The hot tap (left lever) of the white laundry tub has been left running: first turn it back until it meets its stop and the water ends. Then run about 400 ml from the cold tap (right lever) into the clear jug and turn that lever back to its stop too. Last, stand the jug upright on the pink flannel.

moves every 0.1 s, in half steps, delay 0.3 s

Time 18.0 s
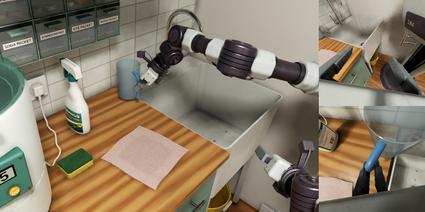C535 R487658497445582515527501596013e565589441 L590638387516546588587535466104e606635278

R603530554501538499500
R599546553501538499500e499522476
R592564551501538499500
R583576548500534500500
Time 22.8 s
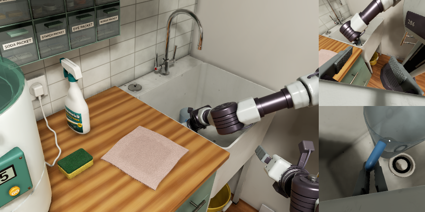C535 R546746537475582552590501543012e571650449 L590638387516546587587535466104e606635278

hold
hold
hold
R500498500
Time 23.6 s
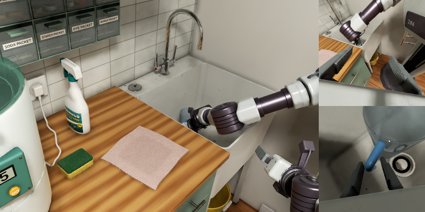C535 R546746537474582551590501543045e571650449 L590638387516546588587535466104e607635278

R503494497
R506482495
R507466487
R509448483500498500500
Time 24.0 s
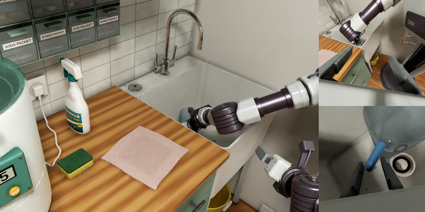C535 R546746537474582551590501543045e571650449 L590638387516546588587535466104e607635278

R510430485501498501500
R510412493503494503500
R513402505504490504500
R512396519507484504500
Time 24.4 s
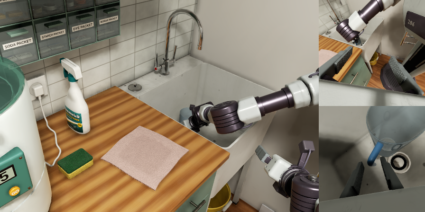C535 R548738534474582551590501544045e570646445 L590638387516546588587535466104e606635278

R513398534508480506500
R516402546508474509500
R524404552507470510500e484462573
R532410555507466510500e487462603
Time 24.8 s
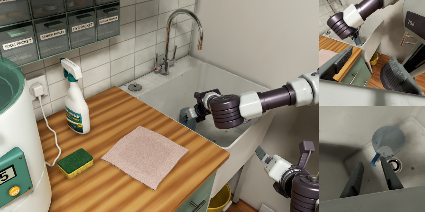C535 R550719536467579552586502551045e567637440 L590638387516546588587535466104e606635278

R537414553507466510500e497462629
R538420555505466511500e511460657
R538422558505466511500e528424685
R538420561504466513500e554362710
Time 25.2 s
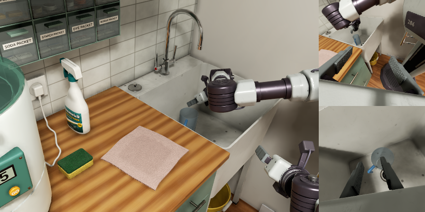C535 R554701545452574548574504568045e564630453 L590638387516546588587535466104e606635278

R531422562502468514500e590330704
R524422563502470517500e612346669
R511424567504474516500e612386625
R496426569502482514500e601412587
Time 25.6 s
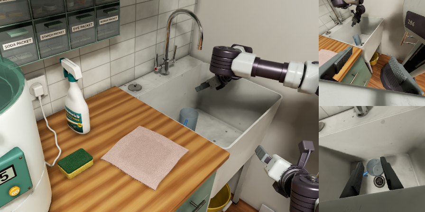C535 R562683559436567538555506583045e574605497 L590638387516546588587535466104e607635278

R477430574502492514500e564448547
R461436575502502514500e531472518
R444442575504512513500
R430446571502518511500
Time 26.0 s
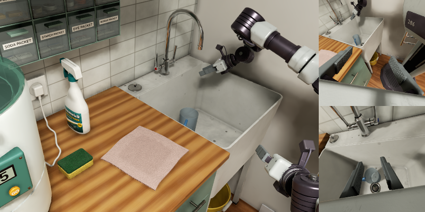C535 R563671571426560530543509590045e591588514 L590638387516546587587535466104e607635278

R420452567502524511500
R419460560503526509500
R422472554503524506500
R426482550503520506500
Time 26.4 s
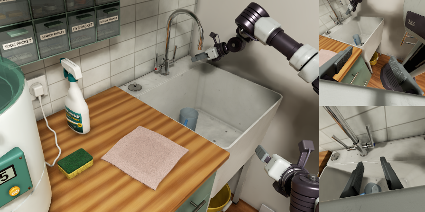C535 R549659588424553538551512585045e593584514 L590638387516546587587535466104e606635278

R435492545501514504500
R445500538501510501500
R458504528
R467506520501502501500
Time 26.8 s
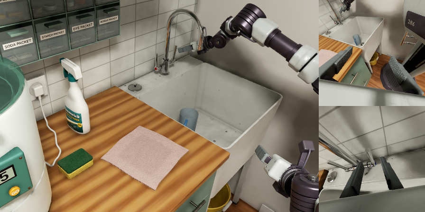C535 R535655599428549548561513578045e590586512 L590638387516546587587535466104e607635278

R478506512
R487504507
hold
hold
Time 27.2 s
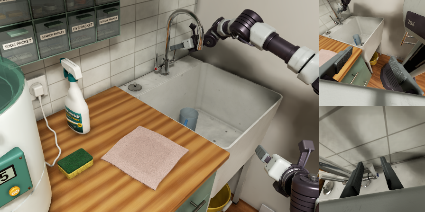C535 R527657604429549550563513577045e590591514 L590638387516546587587535466104e607635278

hold
hold
hold
R502498496
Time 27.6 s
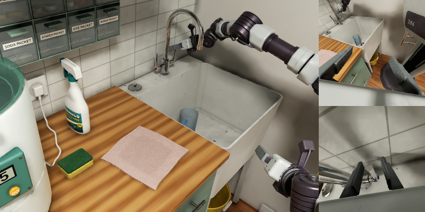C535 R527657605429549550563513577045e590592515 L590638387516546587587535466104e607635278

R503496494
hold
R503496497
hold
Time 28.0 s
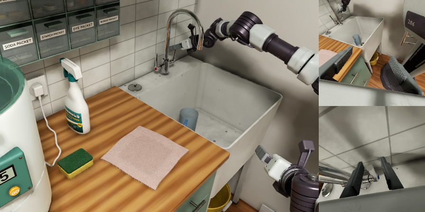C535 R527657604429549550563513577045e590592515 L590638387516546587587535466104e607635278

hold
R503498497500500500465
hold
R503496497
hold
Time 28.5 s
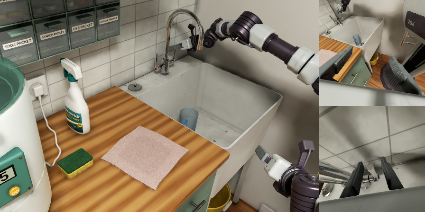C535 R527657604429549550563513577045e590592514 L590638387516546587587535466104e607635278

hold
hold
hold
R506496500500500500496
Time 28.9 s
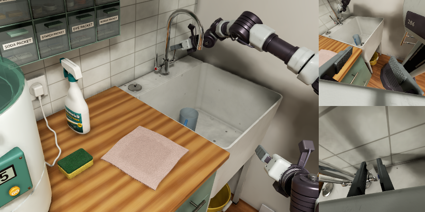C535 R527657604429549550563513577022e590592514 L590638387516546587587535466104e607635278

hold
R506496500500500500496
R506496500500502500504
hold
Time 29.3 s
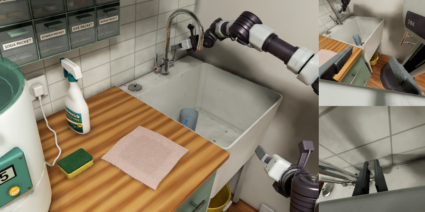C535 R526657604429549550562512577013e590592514 L590638387516546587587535466104e607635278

hold
hold
R507496502
hold
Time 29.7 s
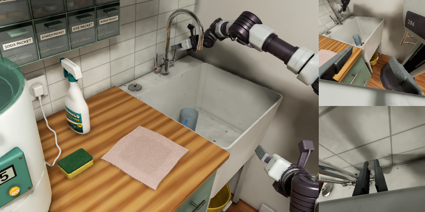C535 R526657604429549550563512577013e590592514 L590638387516546587587535466104e606635278

hold
R511498498499498499500
R514500492496496496500
R525504482492494488500
R536508474489492483500
R543514467488492478500
R543520467487492477500
R543526467488492473500
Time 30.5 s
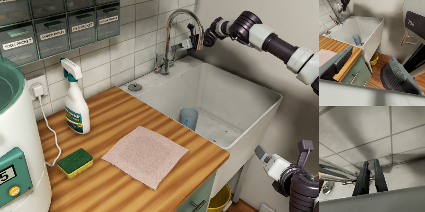C535 R527657603429552547561511579013e590591514 L590638387516546587587535466104e607635278

R545530469488492470500
R542534472490496471500
R538534476492498474500
R530528483495500480500
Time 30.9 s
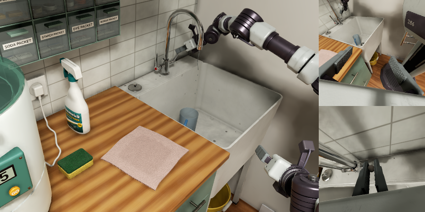C535 R533660597435564540558508581013e590589513 L590638387516546587587535466104e607635278

R522520488
R516514493499502493506
R513508496500502494504
hold
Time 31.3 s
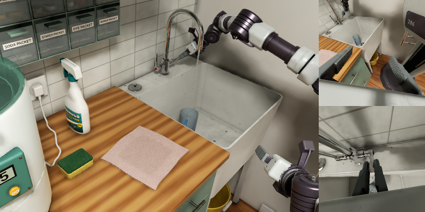C535 R538666593444575536556503583013e588589512 L590638387516546587587535466104e607635278

hold
hold
hold
hold
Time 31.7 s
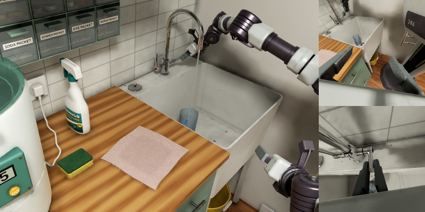C535 R539667592445576536556502583013e587589511 L590638387516546587587535466104e607635278

hold
hold
hold
hold
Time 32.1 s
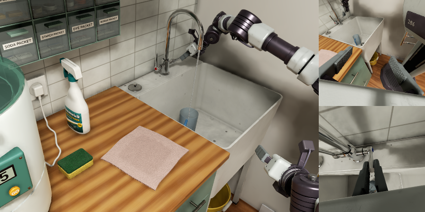C535 R539667592446576536556502583013e587589511 L590638387516546587587535466104e607635278

hold
hold
R507504499
hold
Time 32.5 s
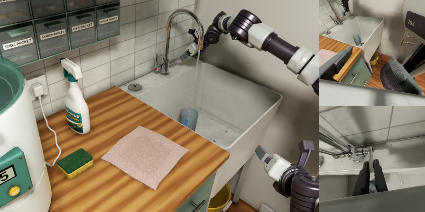C535 R539667592446576536556502583013e587589511 L590638387516546587587535466104e607635278

hold
hold
hold
hold
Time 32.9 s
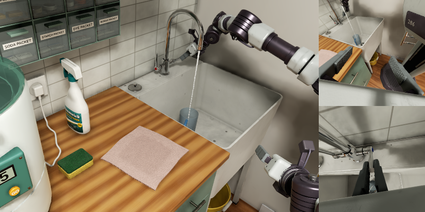C535 R539667592446576535556502583013e587590511 L590638387516546587587535466104e607635278

hold
hold
hold
hold
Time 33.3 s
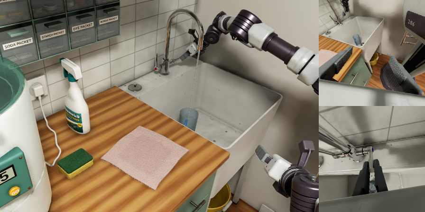C535 R539667592446576536556502583013e587590511 L590638387516546587587535466104e606635278

hold
hold
hold
hold
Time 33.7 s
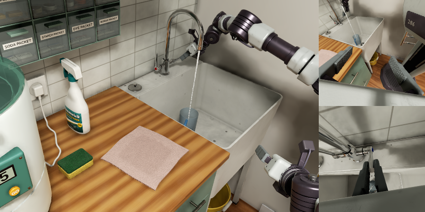C535 R539667592446576536556502583013e587590511 L590638387516546587587535466104e606635278

hold
hold
hold
hold
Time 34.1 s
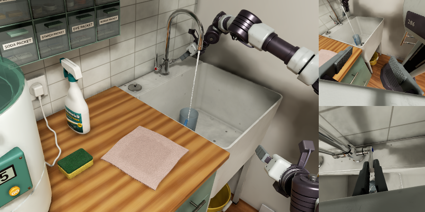C535 R539667592446576536556502583013e587590511 L590638387516546587587535466104e606635278

hold
hold
hold
hold
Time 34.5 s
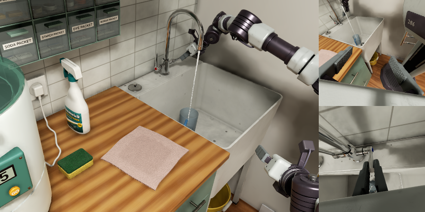C535 R539667592446576536556502583013e587590511 L590638387516546587587535466104e606635278

hold
hold
hold
hold
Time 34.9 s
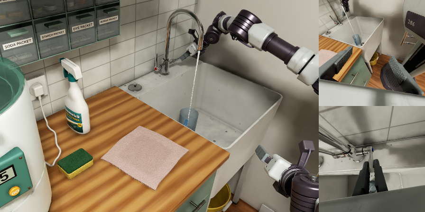C535 R539667592446576536556502583013e587590511 L590638387516546587587535466104e606635278

hold
hold
hold
hold
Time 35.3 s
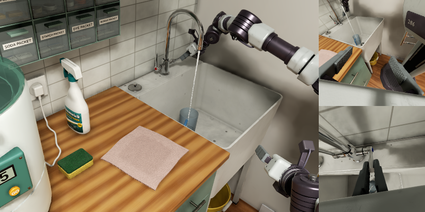C535 R539667592446576536556502583013e587590511 L590638387516546587587535466104e606635278

hold
hold
hold
hold
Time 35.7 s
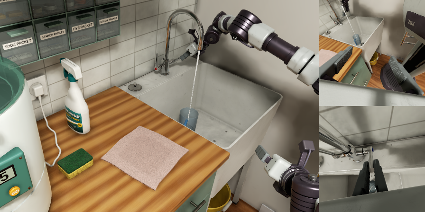C535 R539667592446576536556502583013e587590511 L590638387516546587587535466104e606635278

hold
hold
hold
hold
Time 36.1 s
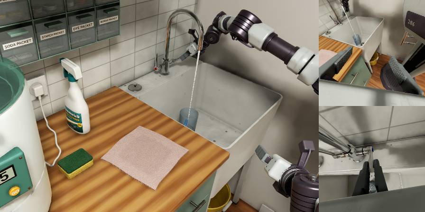C535 R539667592446576536556502583013e587590511 L590638387516546587587535466104e606635278

hold
hold
hold
hold
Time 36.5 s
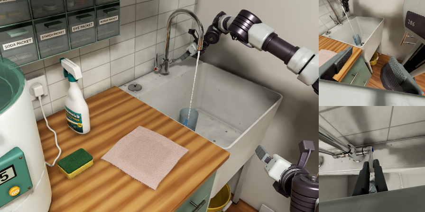C535 R539667592446576536556502583013e587590511 L590638387516546587587535466104e606635278

hold
hold
hold
hold
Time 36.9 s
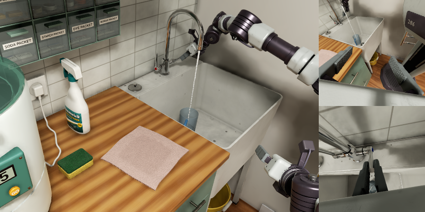C535 R539667592446576536556502583013e587590511 L590638387516546587587535466104e606635278

hold
hold
hold
hold
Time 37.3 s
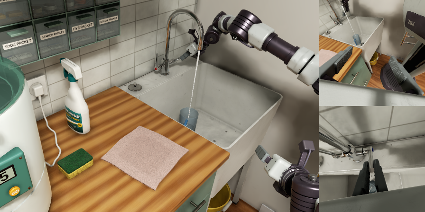C535 R539667592446576536556502583013e587590511 L590638387516546587587535466104e606635278

hold
hold
hold
hold
